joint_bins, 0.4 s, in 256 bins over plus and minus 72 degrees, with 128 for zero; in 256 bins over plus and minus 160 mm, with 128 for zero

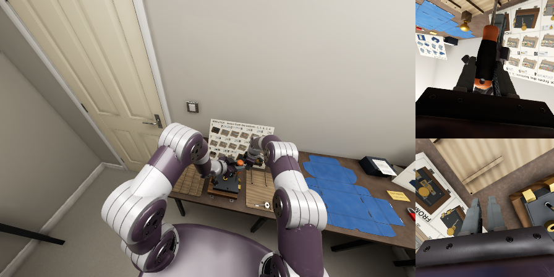R joints -7 56 21 59 0 45 -64, 568 -127 993, 0 0 -100, -94 33 0, 15. L joints -18 10 50 104 -38 -49 12, 463 -52 1136, 56 -67 -48, 76 65 -2, 32. Torso joints 867. Base. Camera 23 17 1746, 69 15 -70, 22 -98 0

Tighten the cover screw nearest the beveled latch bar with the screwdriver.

128 128 128 128 128 128 128 42 141 142 115 119 77 123 145 54 128 128 128 128
